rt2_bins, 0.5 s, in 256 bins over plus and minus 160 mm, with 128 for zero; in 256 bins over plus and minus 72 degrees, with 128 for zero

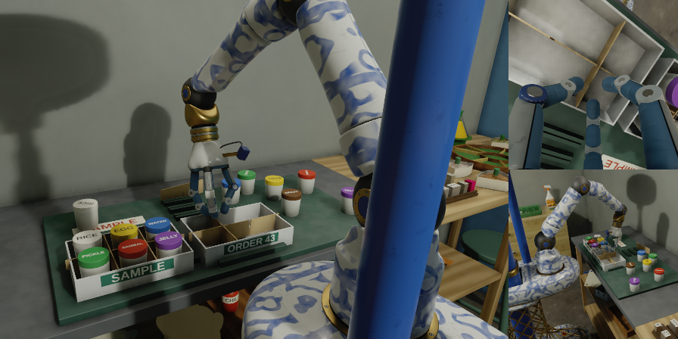R 460 73 81, -32 -1 -95, -4 100 1, 26, tips 0 -22 147, 18 10 147, -18 10 147. Base. Camera -242 398 453, 81 -48 -34, -50 -87 4

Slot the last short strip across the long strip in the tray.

0 192 119 148 128 130 79 177 128 125 128 130 129 128 126 130 128 128 128 128
